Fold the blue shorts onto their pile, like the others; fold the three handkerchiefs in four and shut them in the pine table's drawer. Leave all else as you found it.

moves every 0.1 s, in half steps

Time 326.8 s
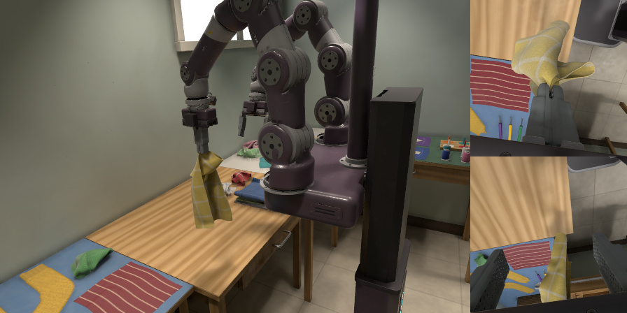C519 R510581532479593469583500444093e561480517 L470574472500600500583500444002e513477435

hold
hold
hold
hold
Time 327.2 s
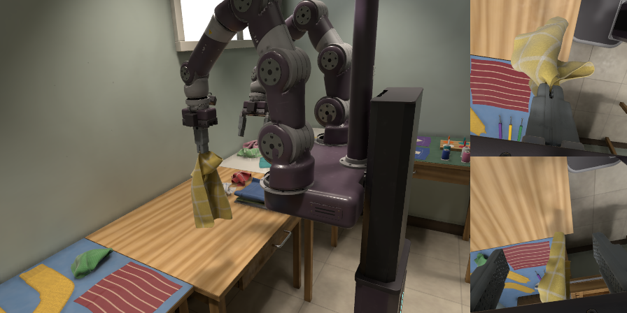C519 R510581532479593469583500444093e561480517 L470574472500600500583500444002e513477435

hold
hold
hold
hold
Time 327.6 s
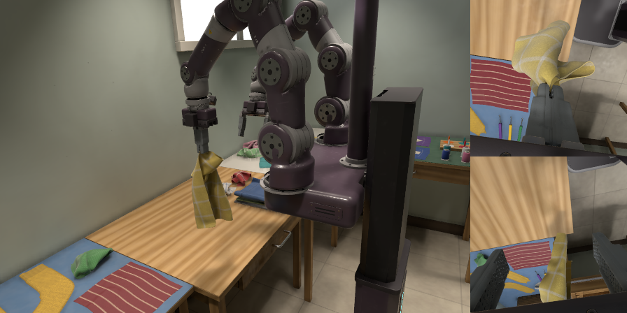C519 R510581532479593469583500444093e561480517 L470574472500600500583500444002e513477435

hold
hold
hold
hold
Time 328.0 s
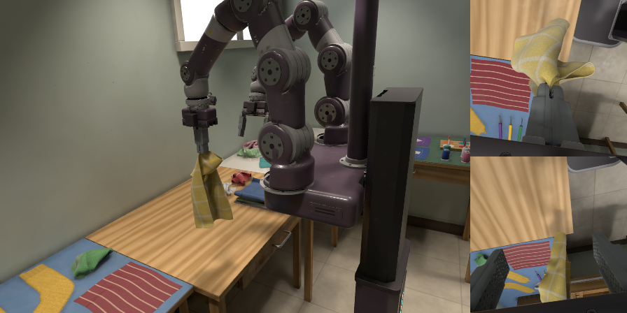C519 R510581532479593469583500444093e561480517 L470574472500600500583500444002e513477435

hold
hold
hold
hold
